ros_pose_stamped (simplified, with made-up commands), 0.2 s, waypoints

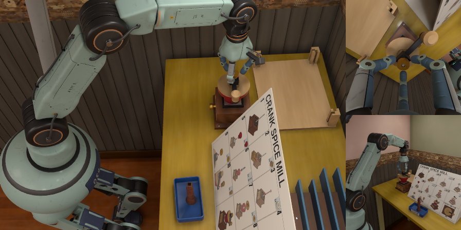R 493 230 1009, -1 0 -100, -95 -31 1, 39, tips 0 -27 146, 24 14 147, -24 14 147. Base. Camera 484 -588 1925, -14 57 -81, 99 12 -8
pose: {position: {x: 0.4929, y: 0.2301, z: 1.0088}, orientation: {x: 0.811, y: -0.585, z: -0.003, w: 0.001}}
gripper: {position: 0.0392}
thumb: {thumb_x: 0.0000, thumb_y: -0.0274, thumb_z: 0.1465}
index: {index_x: 0.0237, index_y: 0.0137, index_z: 0.1467}
middle: {middle_x: -0.0242, middle_y: 0.0139, middle_z: 0.1466}
base: {forward: 0.0000, left: 0.0000, turn_left: 0.000}

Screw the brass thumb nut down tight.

pose: {position: {x: 0.4928, y: 0.2301, z: 1.0092}, orientation: {x: 0.810, y: -0.586, z: -0.003, w: 0.001}}
gripper: {position: 0.0298}
thumb: {thumb_x: 0.0000, thumb_y: -0.0224, thumb_z: 0.1465}
index: {index_x: 0.0188, index_y: 0.0107, index_z: 0.1467}
middle: {middle_x: -0.0202, middle_y: 0.0119, middle_z: 0.1466}
